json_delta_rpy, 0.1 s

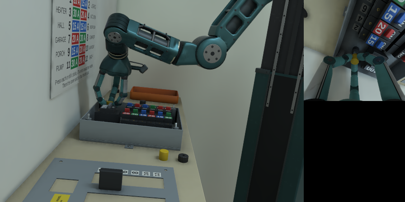R 431 -285 68, 7 -10 -99, 70 71 -3, 15, tips 0 -15 152, 14 8 152, -14 8 152. Base. Camera 901 513 300, -61 -76 -23, -79 60 10

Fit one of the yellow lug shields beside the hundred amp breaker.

{"arm": {"position": {"x": -0.4, "y": -0.1, "z": -3.1}, "rotation": {"roll": 0.1, "pitch": -0.8, "yaw": 0.0}, "grip": 0.00}}
